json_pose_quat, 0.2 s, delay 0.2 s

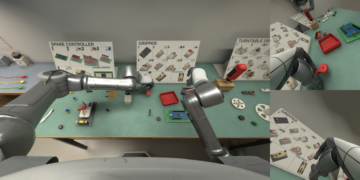R 550 -307 1042, 49 -8 -87, 85 -15 50, 7, tips 17 34 122, 18 68 124, 7 47 80, -11 43 71. L 576 -86 885, 1 -5 -100, -36 93 -6, 1, tips 18 -38 122, 19 -62 123, 7 -47 70, -11 -44 63. Base. Head 0 55. Camera 127 -2 1531, 57 0 -82, 0 -100 0
{"right": {"position": [0.550, -0.307, 1.042], "rotation": [0.198, 0.739, 0.622, 0.167], "gripper": 0.007, "thumb": [0.017, 0.034, 0.122], "index": [0.018, 0.068, 0.124], "middle": [0.007, 0.047, 0.080], "ring": [-0.011, 0.043, 0.071]}, "left": {"position": [0.576, -0.086, 0.885], "rotation": [0.002, -0.184, 0.982, -0.028], "gripper": 0.001, "thumb": [0.018, -0.038, 0.122], "index": [0.019, -0.062, 0.123], "middle": [0.007, -0.047, 0.070], "ring": [-0.011, -0.044, 0.063]}, "base": [0.000, 0.000, 0.000], "head": [0.001, 0.959]}

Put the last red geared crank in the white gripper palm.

{"right": {"position": [0.550, -0.306, 1.042], "thumb": [0.018, 0.035, 0.122], "index": [0.018, 0.068, 0.123], "middle": [0.007, 0.047, 0.079]}, "left": {"position": [0.545, -0.009, 0.943], "rotation": [-0.006, 0.059, 0.998, -0.024], "gripper": 0.000, "thumb": [0.017, -0.042, 0.120], "index": [0.020, -0.058, 0.121], "middle": [0.007, -0.048, 0.069], "ring": [-0.011, -0.045, 0.061]}, "head": [0.003, 0.959]}
